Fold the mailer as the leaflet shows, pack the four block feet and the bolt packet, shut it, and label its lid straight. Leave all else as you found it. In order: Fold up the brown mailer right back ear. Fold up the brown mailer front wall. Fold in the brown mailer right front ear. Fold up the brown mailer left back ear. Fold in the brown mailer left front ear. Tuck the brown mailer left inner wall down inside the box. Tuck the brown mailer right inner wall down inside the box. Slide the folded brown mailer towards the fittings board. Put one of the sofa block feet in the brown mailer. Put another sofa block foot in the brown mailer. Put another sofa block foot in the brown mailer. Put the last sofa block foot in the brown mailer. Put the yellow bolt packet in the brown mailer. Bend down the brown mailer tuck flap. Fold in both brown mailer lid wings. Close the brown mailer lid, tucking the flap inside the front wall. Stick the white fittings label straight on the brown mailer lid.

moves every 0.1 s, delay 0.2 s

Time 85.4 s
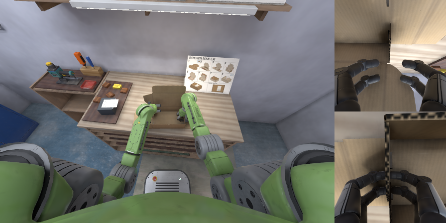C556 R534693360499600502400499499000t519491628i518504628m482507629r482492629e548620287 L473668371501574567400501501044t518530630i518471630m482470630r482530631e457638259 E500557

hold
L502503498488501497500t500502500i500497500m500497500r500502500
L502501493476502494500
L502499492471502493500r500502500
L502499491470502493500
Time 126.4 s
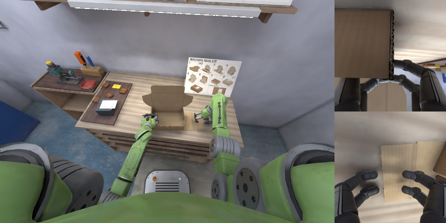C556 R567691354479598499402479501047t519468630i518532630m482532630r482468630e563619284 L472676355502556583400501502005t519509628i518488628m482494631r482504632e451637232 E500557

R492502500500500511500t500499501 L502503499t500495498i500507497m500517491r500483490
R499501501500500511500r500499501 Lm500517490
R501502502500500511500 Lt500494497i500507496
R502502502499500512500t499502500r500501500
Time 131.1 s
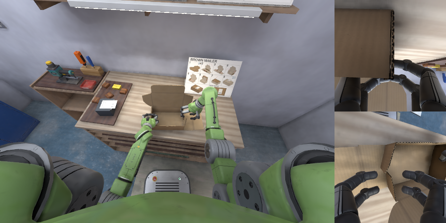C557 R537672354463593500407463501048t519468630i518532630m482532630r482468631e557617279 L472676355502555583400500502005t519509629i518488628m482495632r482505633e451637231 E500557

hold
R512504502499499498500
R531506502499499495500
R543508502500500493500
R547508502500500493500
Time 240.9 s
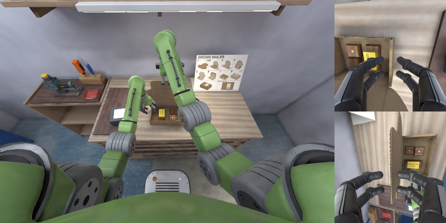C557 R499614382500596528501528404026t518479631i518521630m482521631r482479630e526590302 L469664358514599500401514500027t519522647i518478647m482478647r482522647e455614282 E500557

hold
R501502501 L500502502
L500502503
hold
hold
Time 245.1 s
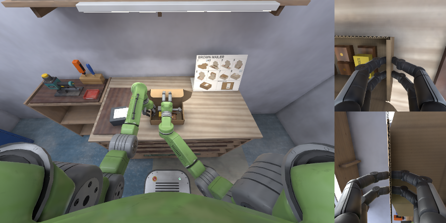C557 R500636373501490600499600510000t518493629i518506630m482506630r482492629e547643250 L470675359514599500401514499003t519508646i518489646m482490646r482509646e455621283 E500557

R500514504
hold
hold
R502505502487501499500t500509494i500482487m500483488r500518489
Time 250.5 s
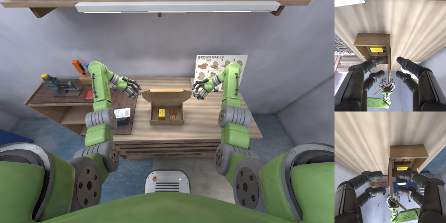C557 R547644381433574504497503400028t519478630i518522630m482522630r482478630e568599305 L450641380567574506495497600026t519521647i518479646m482479646r482521646e432605304 E500557

R500502501
R500502501t500502500i500499500m500499500 L501502501t500499500m500501500
R491512502t500506500i500495500m500495500r500504500 L511512502499500500500t500495500i500504500m500505500r500496500
R479525503499499500500 L524525502498500500500
R476528503i500495500m500495500r500504500 L526528502t500495500i500504500m500505500
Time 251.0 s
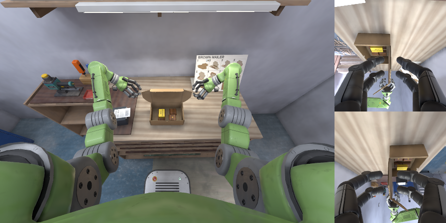C557 R547644381433574504497503400027t519478630i518522630m482522630r482478630e568599305 L450641380567574506495497600026t519521647i518479646m482479646r482521646e432605304 E500557

R481523503t500502500i500495500m500495500r500504500 L521524502t500495500i500504500m500505500r500496500
R489515502t500502500i500495500m500495500r500504500 L513515501t500495500i500504500m500505500r500496500
Rt500502500i500495500m500495500r500504500 Lt500495500i500504500m500505500
R500501500t500503500i500495500m500495500r500504500 L501501500t500495500i500504500m500505500r500496500
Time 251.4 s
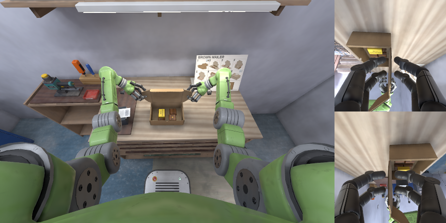C557 R538654382433574502498502400016t519484630i518516630m482516630r482483630e564604305 L459651380567574504495498600015t519515647i518483646m482485646r482517646e437610303 E500557

Rt500503500i500495500m500495500r500504500 Lt500495500i500504500m500505500r500496500
Rt500504500i500495500m500495500r500504500 Lt500499500i500504500m500505500r500496500
Rt500504500i500495500m500495500r500504500 Lt500501500i500504500m500505500r500496500
Rt500504500i500496500m500495500r500504500 Li500504500m500500499r500496500
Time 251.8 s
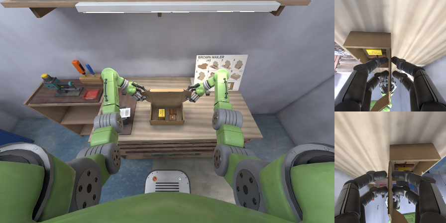C557 R536655382433574503498502400007t519487630i518510631m482510631r482487630e563604305 L461652380567574505495498600005t519509647i518488646m482491647r482512646e437611303 E500557

Rt500499500i500497500m500499500r500502500 Li500505500r500496500
Rt500504497i500493495m500493495r500507496 Li500505500r500501500
Rt500511492i500483487m500483487r500517488 Lt500490496i500511495m500514495r500488495
Rt500517487i500476479m500476479r500524480 Lt500479489i500526484m500529484r500473484
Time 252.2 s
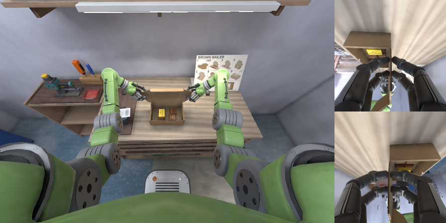C557 R537655382433574503498502400000t519490631i518506631m482507631r482490631e563604305 L461652380567574505495498600002t519510647i518492647m482492646r482509647e437611303 E500557

Rm500476480r500524481 Lt500470481i500537471m500540472r500461471
Lt500471481i500537471m500539471r500461471
hold
hold
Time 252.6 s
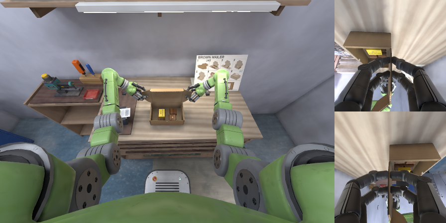C557 R536655382433574503498502400000t520491630i518505630m482505630r482491630e563604305 L461653380567574505495498600000t519507646i518495646m482495645r482508645e437611303 E500557

hold
R501502496500511500500 L501501496500490500500
R500502492501521500500 L502501491501480500500
R500501487501525501500 L502500486501476500500
R499501488501525501500 L503500486501475500500
R498502491501525501500 L504501489501475499500
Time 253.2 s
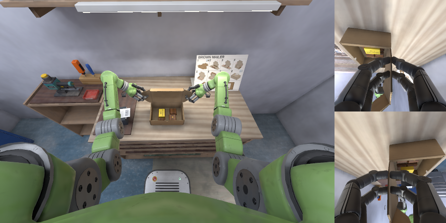C557 R536655380434574513483502402000t520491630i518505630m482505630r482491630e562610296 L461653379566574515481498598000t519507646i518495645m482495645r482507645e439617295 E500557

R497502492501525502500 L506502491501475499500
R496503493501526502500 L507503492501475499500
R495503494501526502500 L507503492501475498500
R495503494501525502500 L508502492501475498500
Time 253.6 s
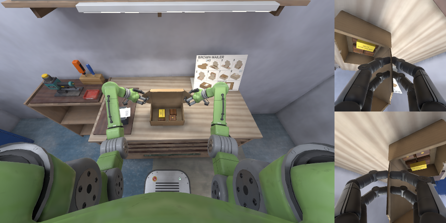C557 R535655377443573538448503415000t520491630i518505630m482505630r482491630e557619279 L463652375555573539446496584000t519507646i518495645m482495645r482507645e444628278 E500557

R494503495502525502500 L509502493501475498500i500535473m500539470r500462472
R494503496502525502500 L510503494501475498500
R493503496501525502500 L510503495501475498500
R493503496502525502500 L510503496502475498500
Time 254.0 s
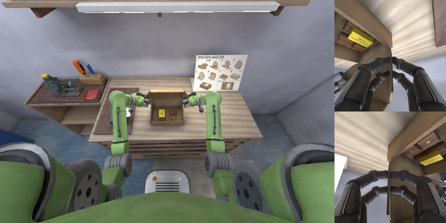C557 R533656375461572558420503441000t520491629i518505630m482506630r482491630e552624264 L466653372538572558419496558000t519507646i518495645m482495645r482507645e450634263 E500557

R493504497503525503500 L511503496503475497500
R492504497504524503500 L511504496504475497500
R492505498505524503500 L511504497504475497500
R492505498505525503500 L511504497505475496500
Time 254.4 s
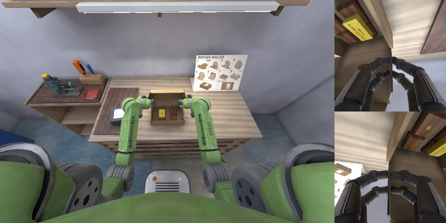C557 R530656373483569570403502474000t520491629i518505630m482506630r482491630e550626254 L469653370516569571403497524000t519508646i518496645m482495645r482507645e453636254 E500557

R493505498505523503500t498515489 L510505497506477496500
R497507496510515502500 L506508495510486497500
R500510493515506501500 L501511492515495499500
R501512491517501501500 L499513489517499500500i500535474m500540469r500463473
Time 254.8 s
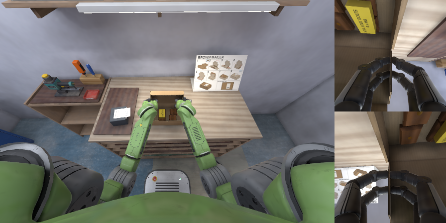C557 R527657372507564577400498510000t519491629i518505630m482506630r482491630e548627252 L473654368492563577401501488000t519508646i518496645m482495645r482507645e454637251 E500557

R502512491518499500500 L499514490518500500500
R503513493518499499500 L498515492518501500500
R503514494517498499500 L497516493517502501500
R503514495517498499500 L497517494518502501500
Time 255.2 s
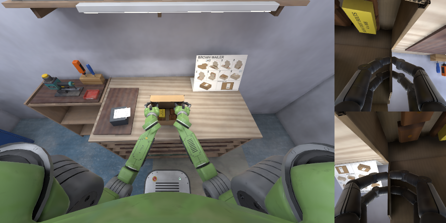C557 R527659368509543590401494513000t517491629i518505630m482506630r482491630e552632243 L474658364488543589401505485000t519507646i518496645m482495645r482507645e450640239 E500557

R503514495516498499500 L498516494517502500500
R502510497510498499500 L499512496510502500500
R502505500504500500500
hold
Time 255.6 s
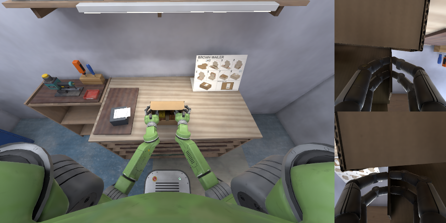C557 R527664366506519598401494508000t517491629i518505630m482506630r482491630e555639236 L473663361491519598401506490000t519507646i518495645m482495646r482507645e446643232 E500557

Rt502515490i500477482m500475479r500524480
hold
R501502502500500500500t501512493i500481487m500480485r500519486 Li500535475m500541468
R502502502500499499500t500504497i500493496m500492496r500508496
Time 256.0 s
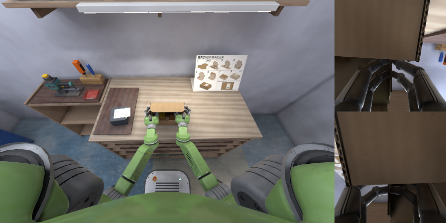C557 R527664365506516599400494507000t517491630i518505630m482506630r482491630e555640236 L473664361492516598401506491000t519507646i518495645m482495645r482507645e446643231 E500557

R503501502499498499500t499499500i500499500m500501500r500501500
R503501502499497498500t499498500i500501500m500501500r500499500
R502502502500497498500t499498500i500502500m500502500r500498500
R501502502500497498500t499498499i500503499m500502499r500497499
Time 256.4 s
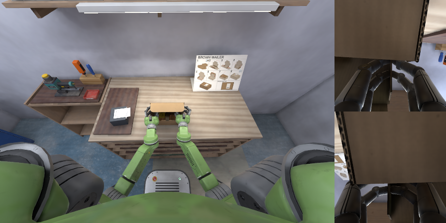C557 R528664365504516599400495505000t518490630i518505630m482506631r482491630e555639235 L473664361492516598401505491000t519507646i518495645m482495645r482507645e446643231 E500557

R501501502499497498500t500495500i500508500m500507500r500494500
R502502501499497498500t500489501i500513500m500512500r500490500
R502502498499497498500t501492501i500511501r500492501
R501500485t501497500
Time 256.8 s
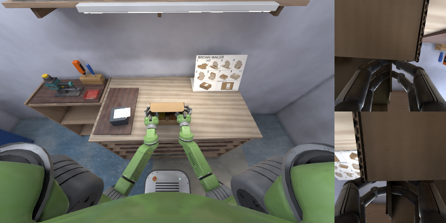C557 R528664366500517599400498500006t517486630i518509630m482510630r482488630e554639235 L473664361492516598401506491000t519507646i518495645m482495645r482507645e446643231 E500557

R501497472500500499500
R501495465
R501494465499500500500
R499489467492501501500 Li500534475m500541467r500463474
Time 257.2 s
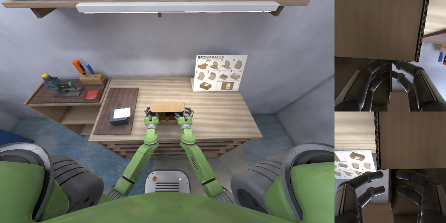C557 R529663359498518598400501498024t518479631i518519630m482520631r482480631e557637228 L473664361492516598401505491000t519507646i518495645m482495645r482507645e446643231 E500557

R496483471484502501500e519475484
R493479477480501500500e514479493 Le499497498
R491476483479500500500e506488502
R489472491479500500500e496496514
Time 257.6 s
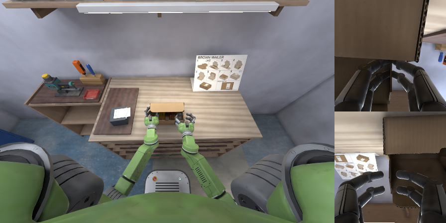C557 R528658344499530595400500499024t518480631i518520630m482520631r482480631e565630218 L473664361492516598401505491000t519507646i518495645m482495645r482507645e446643232 E500557

R487468500478500500500e483501529 Le499499497
R483469518475500500500e464506556
R479472536473499500500
R479478547474499500500
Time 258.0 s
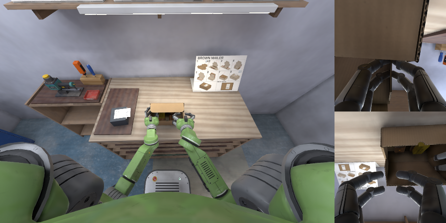C557 R524647339500557582400500500024t518480631i518520630m482520631r482480631e563628224 L473665361492516598401505491000t519507646i518495645m482495645r482507645e446644232 E500557

R482486550476500500500
R484492550478500500500
R486497548479500500500
R485510542480500500500
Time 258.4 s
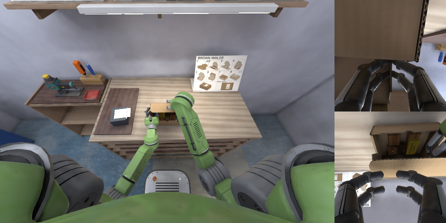C557 R515639356500584555400500499024t518480631i518520630m482520631r482480631e544622260 L473665361492516598401505491000t519507646i518495645m482495645r482507645e446643231 E500557

R484526536481500501500 Li500534476m500541466
R484536532482500501500
R487540530484500501500
R492545525486500500500
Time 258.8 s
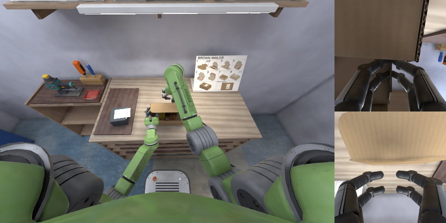C557 R508643373500597526400500499024t518480631i518520630m482520631r482480631e534607288 L473665360492516598401505491000t519507646i518495645m482495645r482507645e446643231 E500557

R497547519488500500500
R500536509493500501500
R501520499
R501510496
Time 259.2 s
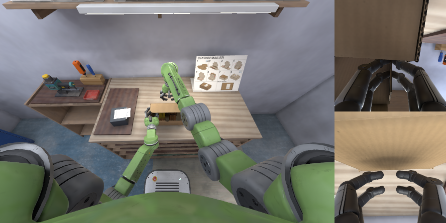C557 R504661382501600502400501499024t518480631i518520630m482520631r482480631e529597309 L473665360492516598401505491000t519507646i518495645m482495645r482507645e446643230 E500557

hold
hold
hold
hold
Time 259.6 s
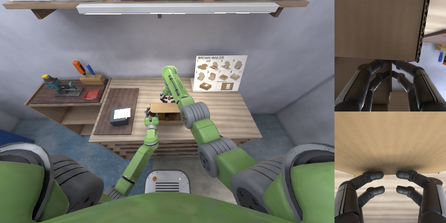C557 R504665381500600501400500499024t518480631i518520630m482520631r482480631e529599308 L473665360492516598401506491000t519507646i518495645m482495645r482507646e446643231 E500557

hold
R501503502
hold
R500503502 Lm500541465
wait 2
L500502501500502500500t500476485i500529481m500537471r500468479
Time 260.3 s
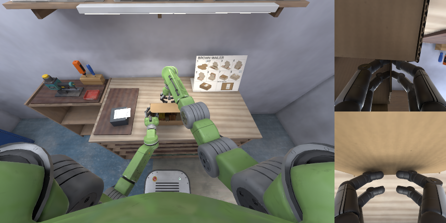C557 R504666381500600501400500499024t518480630i518520630m482520631r482480631e529599309 L473665360492516598401506491000t519507646i518495645m482495645r482507646e446643230 E500557

L499501501500503501500t500489495i500513494m500518491r500485493
L499501500500503502500t500501500i500500501m500500501r500500501
L499501501499503502500t500501500i500499500m500499500r500501500
L499501501499503502500t500501499i500499499m500499499r500501499
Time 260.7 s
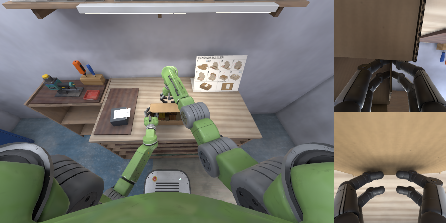C557 R504666381500600501400500499024t518480630i518520630m482520631r482480631e529599309 L473665360494516598400504493000t519508646i518495646m482495645r482507646e446643230 E500557

L499501501500503502500t500501499i500498499m500499499r500501499
L499501501500503502500t500503499i500495499m500496499r500504499
L500501498499503503500t500510500i500488501m500488500r500510500
Ri500501500 L500499485t500508501i500488501m500487501
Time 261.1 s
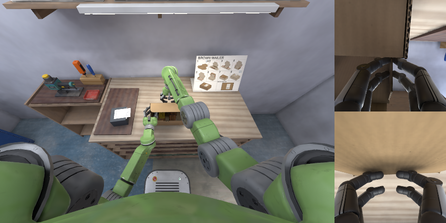C557 R504665381500600501400500499024t518480630i518520630m482520631r482480631e529599309 L472664360498517599400501498002t519511646i518493645m482492646r482510646e446643228 E500557

L500497471m500491501r500507501
Rt501500501 L501495465m500497501
L502494464499500500500
L507488466491499499500
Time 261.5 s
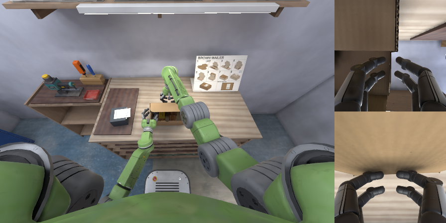C557 R504666381500600501400500499024t518480630i518520630m482520631r482480631e529599308 L472663353500518598400498500022t519519647i518482646m482480646r482519646e443641221 E500557

L515482470482498499500
L522478476477499500500
L527474481476500500500
L531470489477500500500
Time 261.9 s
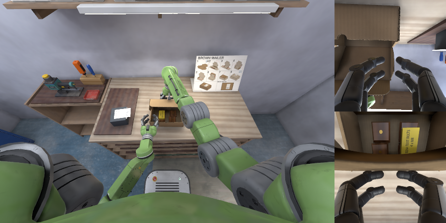C557 R504665382500600501400500499024t519480631i518520630m482520631r482480631e529599309 L475658338499531595400500499024t519520647i518480646m482480647r482520647e433635215 E500557

L533467497478500500500
L531476512482501500500
Rt499499499 L528487525487501500500
Rt499500499 L520494524492500500500
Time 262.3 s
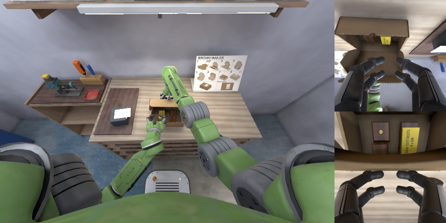C557 R504665382500600501400500499024t519480631i518520630m482520631r482480631e529598309 L487645332498560580400500498024t519520647i518480646m482480647r482520647e439634229 E500557

L511497514496500500500
L505499506
hold
hold
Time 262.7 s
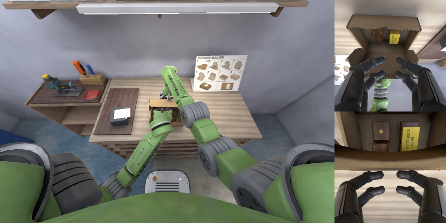C557 R504665381500600501400500499024t518480630i518520630m482520631r482480631e529598309 L495642339499570571400499499024t519520647i518480646m482480647r482520647e451633242 E500557

Le500494500
L501502501
hold
hold
